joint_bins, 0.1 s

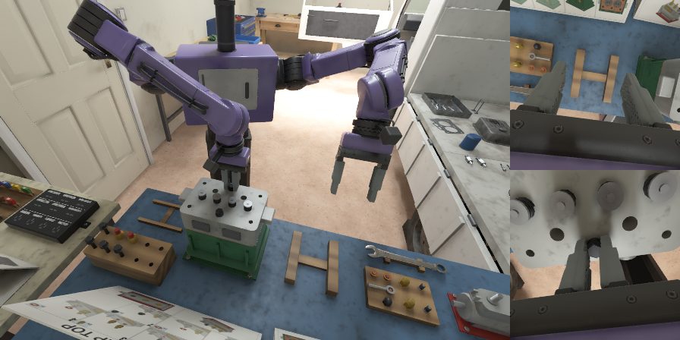R joints 131 13 52 103 109 71 69, 444 -22 233, 0 0 -100, -39 -92 0, 16. L joints 131 49 54 95 89 70 -5, 607 234 339, 42 -18 -89, -41 -91 0, 68. Torso joints 777. Base. Camera 928 -45 701, -75 14 -65, 15 99 3

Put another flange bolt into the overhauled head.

130 126 126 128 132 126 166 0 128 128 128 128 128 128 128 184 128 128 128 128
